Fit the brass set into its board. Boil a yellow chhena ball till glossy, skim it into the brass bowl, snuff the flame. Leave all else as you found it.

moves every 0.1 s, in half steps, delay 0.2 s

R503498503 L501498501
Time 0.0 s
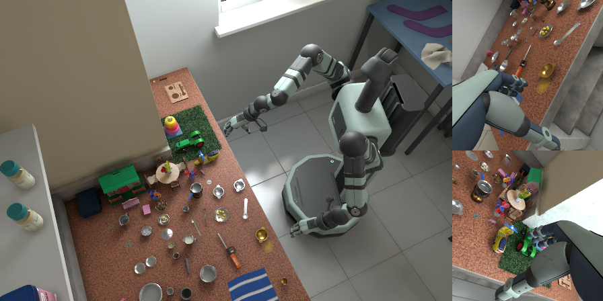C560 R507830461499600500400499490080t513490603i518589604m503590605r489590602e582764511 L572853359501600500600499510081t513510603i518411604m503410605r489410602e602757403

hold
Li501500500r500509501
Lm501500500r500536496
L503498503i502500500m502500500r502554473
Lr502544457
Lr502521462
Lr501504480
Lr500501493
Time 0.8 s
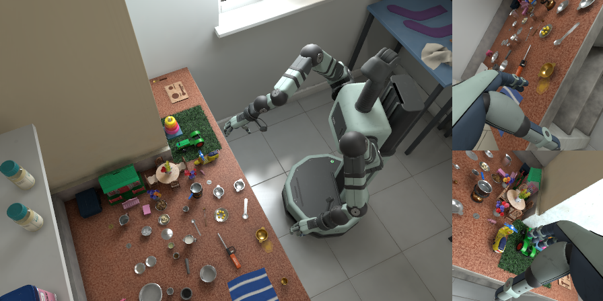C560 R507830461499600500400500490080t513490603i518589604m503590605r489590602e582764511 L572853359501600500600499510081t513510603i520411604m505411605r491463579e602757403

Li500501501r500499495
L496504490t500497501i500506501m500504500r500499497
L487512470500496500500t500493501i500510501m500507500
L477522446500494500500t500490501i500511500m500510500
L470528428499492501500t500489500m500511500
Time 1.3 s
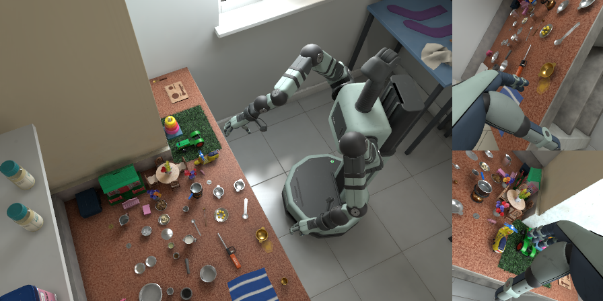C560 R507830462499600500400499490080t513490603i518589604m503590605r489590602e582764511 L572853358501600500600499510081t513510603i520413605m505411605r491466556e602758402

L468532421499490501500t500489500i500506499m500511500
L466532421500490500500t500489500i500507500m500511500
L466532421499492501500t500494500i500505500m500510500
L466532421499492501500t500495500i500505500m500505500
L467532420499490501500t500496500i500505500m500504500
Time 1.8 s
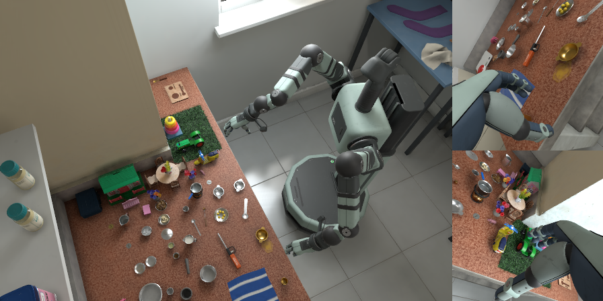C560 R507830461499600500400499490080t513490603i518589604m503590605r489590602e582764511 L564861339501600501598499518054t513494604i520428605m505427605r492466556e598767387

L467530422499490501500t500499500i500501500m500501500
L474524438499492501500t500489499i500505500m500506499r500500498
L484516459t500499500i500501500m500501500r500500499
L491506480499498501500t500496500i500503500m500502500
Lt500503500i500499500m500498500r500500501
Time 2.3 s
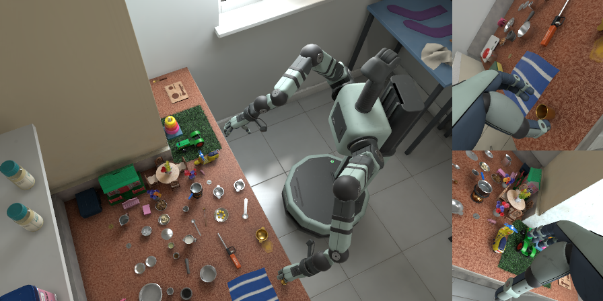C560 R507830461499600500400499490080t513490603i518589604m503590605r489590602e582764511 L555870318500600500597499525041t513488604i520433605m505435605r492466555e598781372

hold
hold
R501500501 L501498501
hold
L501502501
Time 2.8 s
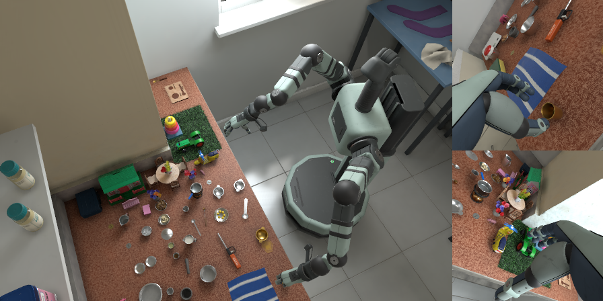C560 R507830461499600500400499490080t513490603i518589604m503590605r489590602e582764511 L554871315500600500596500526040t513487604i520434605m505435605r492466556e598784370

L500518500
L499534499
L497540497
L497536497
L501530501
L501524504500500500500
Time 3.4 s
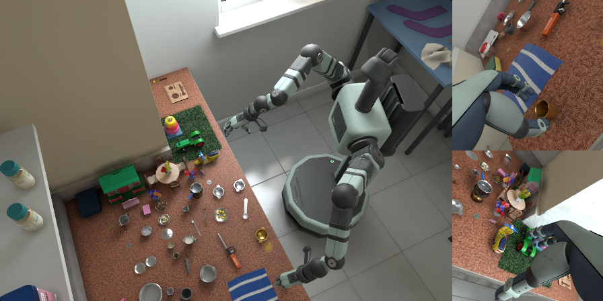C560 R507830461499600500400499490080t513490603i518589604m503590605r489590602e582764511 L553878314500600500596500526040t513487604i520434605m505435605r492466556e597788368

L501512504
L501502501
L501498501
Lt500498500i500502500m500502500
Lt500495500i500505500m500504500
Lm500504500
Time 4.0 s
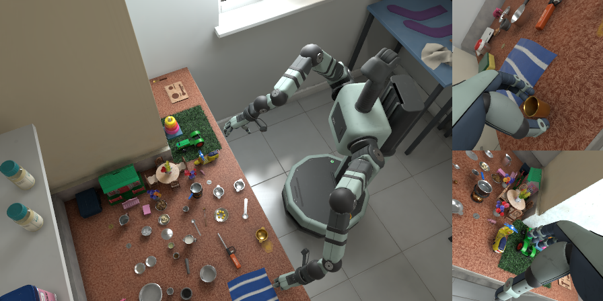C560 R507830461499600500400499490080t513490603i518589604m503590605r489590602e582764511 L553883314500600500596500526040t513487604i520434605m505435605r492466556e596792367

Lt500496500i500505500m500504500
Lt500496500i500505500m500504500
Li500505500m500504500
Lt500496500i500505500m500504500
Lt500496500i500505500m500504500
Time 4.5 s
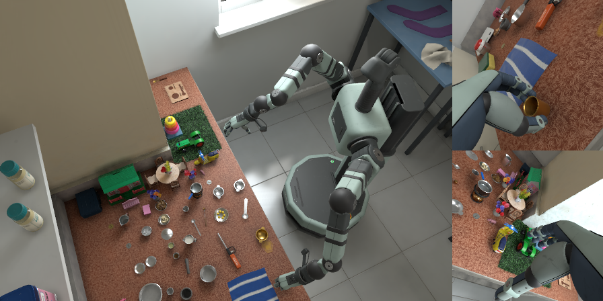C560 R507830461499600500400499490080t513490603i518589604m503590605r489590602e582764511 L553883314500600500596500526028t513481604i520442605m505441605r492466556e596792367

Lt500496500i500505500m500504500
Lt500501500i500501500m500504500
Lm500504500
Lm500504500
Lt500497500i500502500m500499500
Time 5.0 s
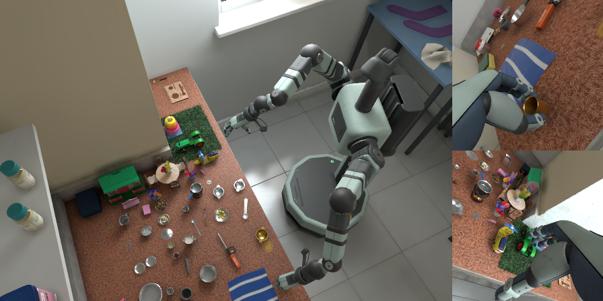C560 R507830461499600500400499490080t513490603i518589604m503590605r489590602e582764511 L553883314500600500596500526021t513480605i520446606m505446605r492466556e596792367

Lt500493499i500504499m500500499r500500499
Lr500500497
Lm500502499
hold
Lt501495499r500499498
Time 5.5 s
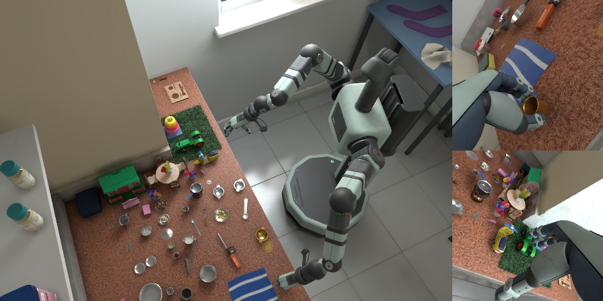C560 R507830461499600500400500490080t513490603i518589604m503590605r489590602e582764511 L553883314500600500596500526020t512479604i520447606m505447605r492466554e596792367

Li499504499m500502500
hold
hold
L503496503
L504494504m500502499r500500499
hold
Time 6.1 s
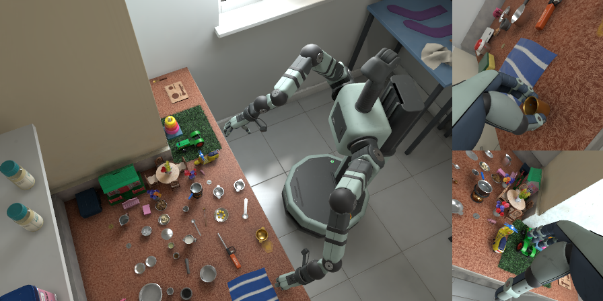C560 R507830461499600500400499490080t513490603i518589604m503590605r489590602e582764511 L553883314500600500596500526020t512479604i520447605m505447605r492465551e596792367

Lt501494499
hold
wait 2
Ri501500500r500491501
Rm501500500r500464495
Ri502500500m502500500r502446473
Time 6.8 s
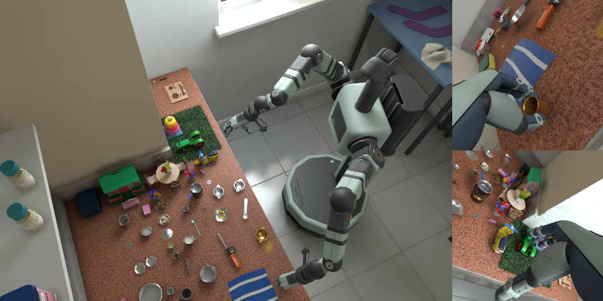C560 R507830461499600500400499490080t513490603i518589604m503590605r489590602e582764511 L553883314500600500596500526019t512479605i520447605m505447605r492465550e596791367

Rr502456456
Rr502480460
Rr501497478
hold
Ri500499501r500500497
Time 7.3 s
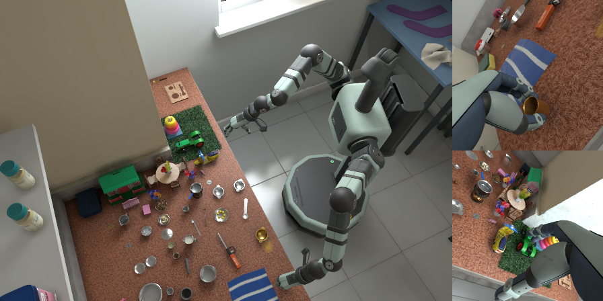C560 R507830461499600500400499490080t513490603i520589604m505590605r491534560e582764511 L553883314500600500596500526019t512479605i520447605m505447605r492465550e596791367

R506500500500496500500t500503501i500494501m500496500r500500499 L501484501
R508502497500490500500t500505501i500493501m500495500 L501460501
R511506494499484501500i500496500m500495500 L503442506
R516508490499480501500t500504501i500501499m500495500 L503438511
R520512486500474500500t500505500i500503498m500495500 L504440518500502500500
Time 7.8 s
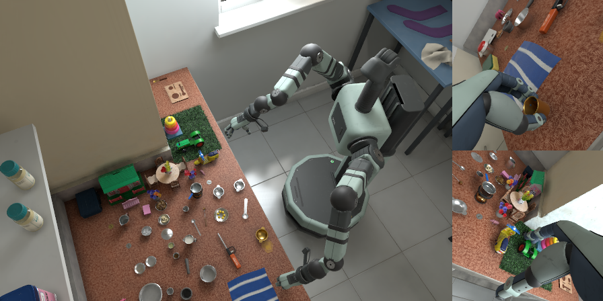C560 R508830460500600500401500485077t513493604i520580607m505586605r492534556e582764512 L553878314500600500596500526019t512479605i520447605m505447605r492465550e597789368

R523516480500468500500i500503498m500496500 L503440528
R525518480499464499500i501503498 L506444545500504500500
R525518480499462499500i501503498 L509450565500506500500
R524518481500462500500t500503500i501506498m500498500 L510454578500508500500
R525518480500462500500t500512501i500502500m500494500r500500498 L510458583500508500500
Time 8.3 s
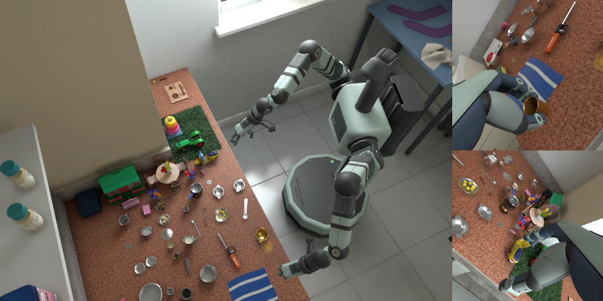C560 R513835455500600500409500458068t513499604i520579607m505580605r492534556e581764517 L554863322500600500597500524019t512479605i520447605m505447605r492465550e598777376

R525518480500464500500t500499500i500505498m501500500r500500499 L510462583500508500500t502493499r500500499e492460568
R525518480500464500500t500497500i500502498m500502500r500500501 L512462582500508500500
R525518480499462499500i500501499m500503500r500500501 L512462582501508499500
R527518479499462499500t500499500 L510462583501508499500
R527516479499464501500t500499500i500498500 L510462583500508500500
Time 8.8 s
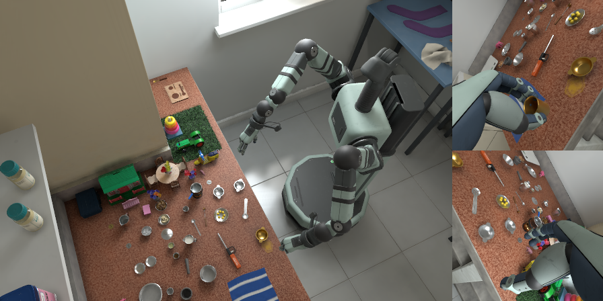C560 R520840449499600500429500429067t513501605i520582606m505579605r492534555e578766520 L556852344499600500599501517019t513479605i520447606m505447605r492465550e597764394

R525518480499464501500 L512462582500508500500
R525518480500462500500 L509466571500506500500
R524518479499462499500 L506474554500504500500
R524518479499464499500 L504486533501504499500
R524516479500464500500
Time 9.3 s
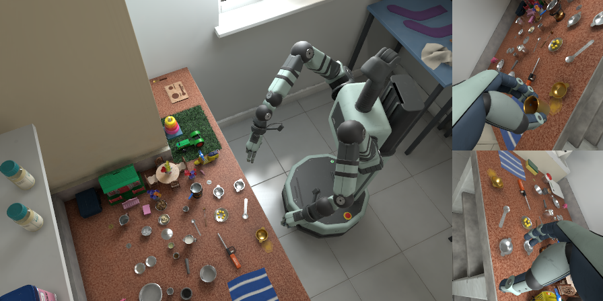C560 R526845443499600500459500409068t513499605i520580605m505579605r492534556e574769521 L558842365499600499599501510019t513479605i520447606m505447605r492465550e601756413

R525518477500462500500 L503498503
R527518479500462500500
R525518480500464500500
R525516480500464500500 Lt500494499
R525518480499462499500
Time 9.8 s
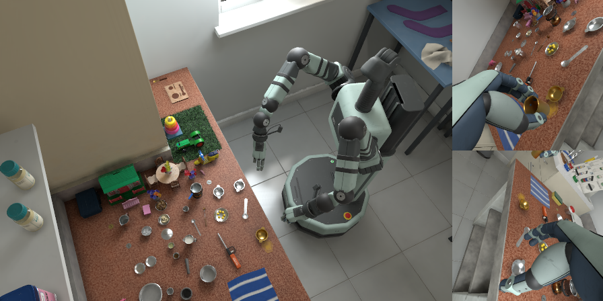C560 R533850437500600500492500400068t513499605i520580605m505579605r492534556e571774517 L558841367500600500600500509019t513479605i520447606m505447605r492465550e603755416

R525518480499462499500
R525518480500464500500
R525518480500464500500
R525516480500466500500
R521512482499470501500
